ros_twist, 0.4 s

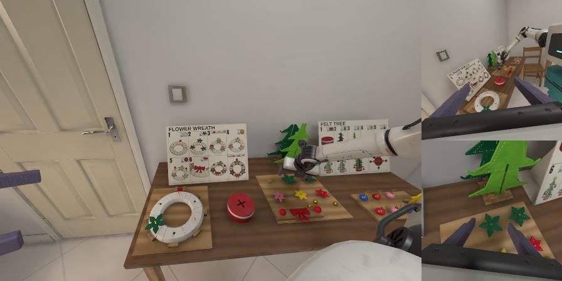R 359 -713 834, 29 -45 -84, -84 -54 0, 94. L 437 97 1164, 3 -96 -28, -100 -2 -3, 128. Base. Head -36 30. Camera 143 -53 1364, 70 -51 -50, -59 -81 0

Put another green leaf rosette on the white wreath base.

right_twist: {linear: {x: 0.000, y: 0.000, z: -0.038}, angular: {x: 0.01, y: 0.02, z: -0.04}}
right_gripper: {position: 0.094}
left_twist: {linear: {x: 0.000, y: 0.000, z: 0.000}, angular: {x: 0.00, y: 0.00, z: 0.00}}
left_gripper: {position: 0.128}
cmd_vel: {linear: {x: 0.000, y: 0.000}, angular: {z: 0.000}}
head: {pan: 0.00, tilt: 0.00}
